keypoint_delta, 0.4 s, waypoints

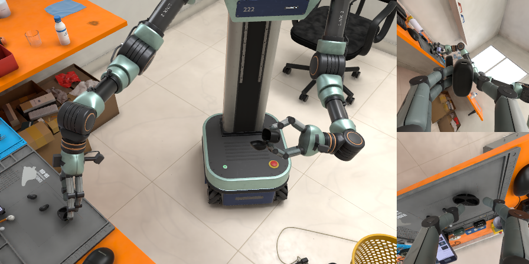R -363 826 523, -25 87 -42, 55 -23 -80, 47, tips 0 -4 144, 12 45 147, -12 74 147. L 198 740 661, -97 -24 -5, 17 -79 59, 29, tips 0 23 145, 12 -23 146, -12 -23 146. Camera 885, -1 74 68, 100 1 0

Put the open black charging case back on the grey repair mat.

R504487504493503512509497489t500463502i500502500m500475501 L501500501497512490502488508t500477491i500519494m500520493
